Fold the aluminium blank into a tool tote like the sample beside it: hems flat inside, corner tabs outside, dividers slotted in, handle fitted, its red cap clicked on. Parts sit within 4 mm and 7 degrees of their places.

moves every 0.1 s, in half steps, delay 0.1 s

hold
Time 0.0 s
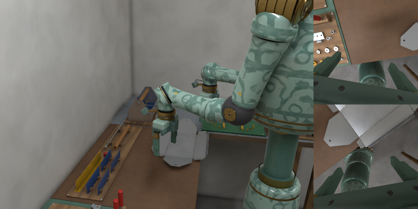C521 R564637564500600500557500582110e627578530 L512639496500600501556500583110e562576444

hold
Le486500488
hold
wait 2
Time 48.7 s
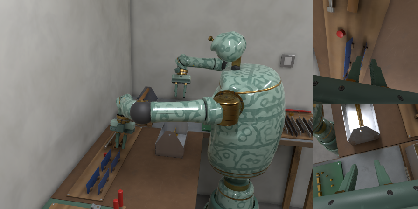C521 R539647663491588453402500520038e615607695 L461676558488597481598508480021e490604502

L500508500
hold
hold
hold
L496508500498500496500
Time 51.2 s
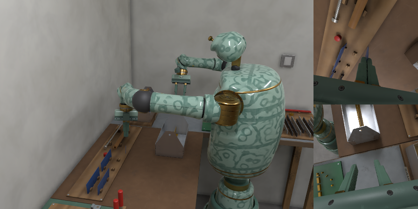C521 R539647663491588453402500520038e615607695 L468666574499598479599503512000e491598518

L539488570502462499500
L539488570500462500500
L539486568500462500500
L539486570502462499500
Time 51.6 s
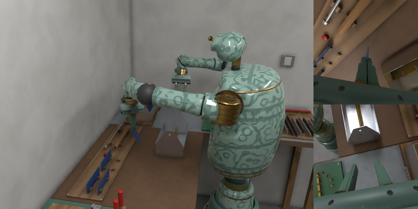C521 R539647663491588453402500520038e615607695 L476664589505598480592503539000e495596532

L538488568502462499500
L539488570502462499500
L541488569502462499500
L543488569502462499500e537520556
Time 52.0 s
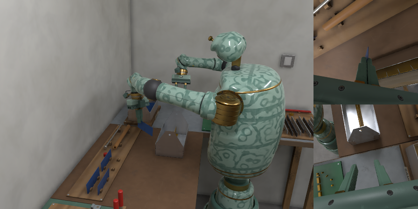C521 R539647663491588453402500520038e615607695 L484661604511598483578502563000e502595545

L548490564502462499500e535528550
L557492556501460497500e529524536
L564492546502460499500e515510520
L571494532502462499500
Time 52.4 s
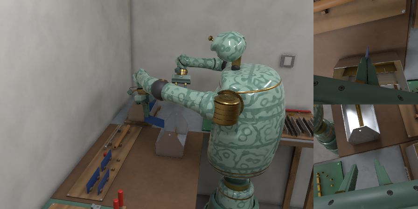C521 R539647663491588453402500520038e615606695 L494659617516598487557501582000e509600556

L574494520502462499500
L578500510502462499500
L578506503501462497500
L563520499499474498500
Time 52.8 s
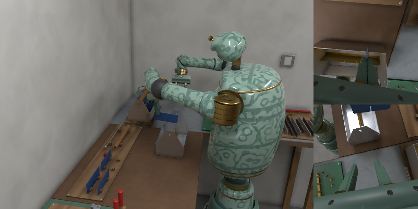C521 R539647663491588453402500520038e615606695 L509658622519598493532500595000e508598554

L545532498499488498500
L526538500
L508532499
L501518497
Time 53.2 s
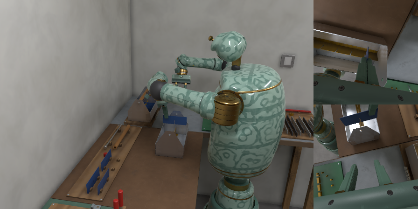C521 R539647663491588453402500520038e615606695 L519664622520598495521500598000e507599553

L499506498
hold
L502500499
hold
hold
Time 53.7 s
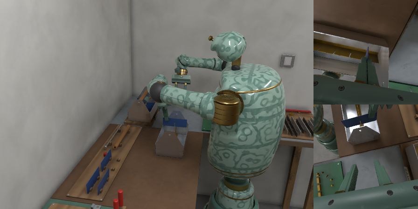C521 R539647663491588453402500520038e615606695 L519667622521598495521500598000e507601553

L505504502501498502500
L508512503
L508528503
L503540501
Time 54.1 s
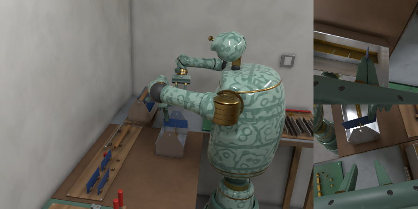C521 R539647663491588453402500520038e615606695 L520669623520598496520500598000e507602554

L502550499
L499556498
L499554498
L500546500
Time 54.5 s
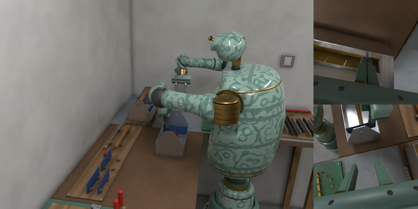C521 R539647663491588453402500520038e615606695 L520680623520598496520500598000e509608554

L500528500
L502512499
hold
hold
L500502500500500500516
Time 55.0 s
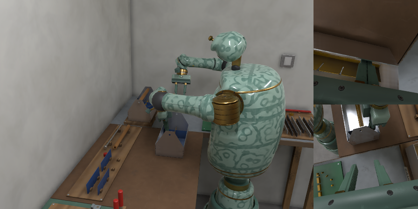C521 R539647663491588453402500520038e615606695 L520685623520598496520500598000e510612555

hold
hold
hold
L499474498
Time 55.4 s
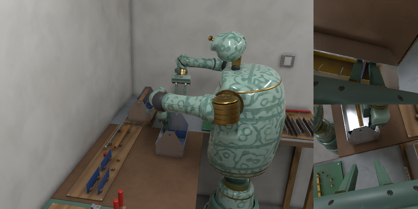C521 R539647663491588453402500520038e615606695 L520685623520598496520500598016e510613555

L498432496
L488414488500510500500
L474426474500524500500
L457456462499534498500
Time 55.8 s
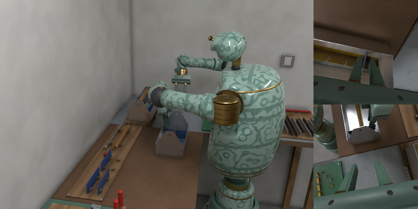C521 R539647663491588453402500520038e615606695 L519674622520598496522500597016e507606553

L447478453499538498500
L442494447499540498500
L442500447500540500500
L442504447500538500500
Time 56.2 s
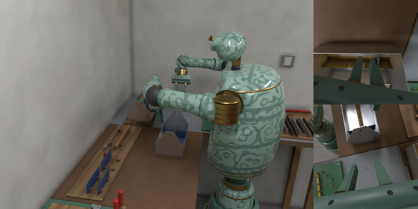C521 R539647663491588453402500520038e615606695 L509668613519598491547499588016e502604547

L440504448499538498500
L440504448499538498500
L440504448500538500500
L440504448500538500506
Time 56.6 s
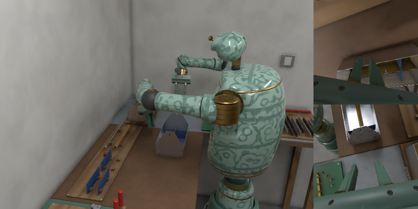C521 R539647663491588453402500520038e615606695 L497669602517598486569499572016e498606539

L440504448500538500500
L441504449500538500500
L443504449500538500500
L440504448500538500500
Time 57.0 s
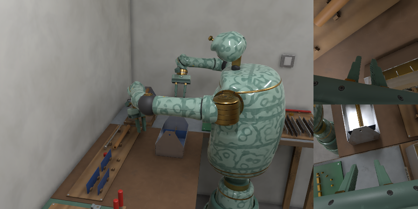C521 R539647663491588453402500520038e615606695 L484670592513598483586498551022e495608532

L441504449502538499500
L441504449502538499500
L441504449500540500500
L441504449500540500500
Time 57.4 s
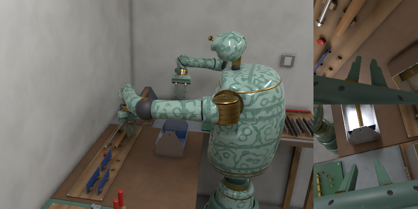C521 R539647663491588453402500520038e615606695 L471671581508598481597497525022e493611525

L440502448500538500500
L440504448500538500500
L441506449500538500500
L444508452500532500500
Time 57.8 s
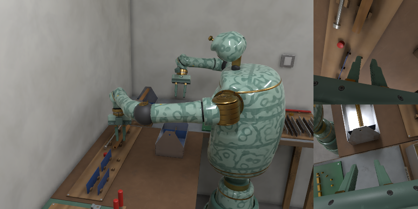C521 R539647663491588453402500520038e615606695 L459672571503598479600496497022e492613519

L449512457500520500500
L461518467500510500500
L479524481
L492522492
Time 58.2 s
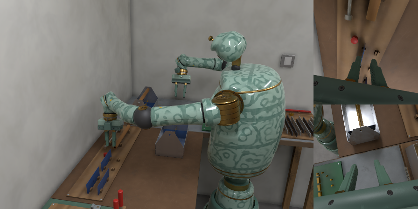C521 R539647663491588453402500520038e615606695 L448675562501598479598495481022e492616516

L499512498
hold
L501500502
L500500500
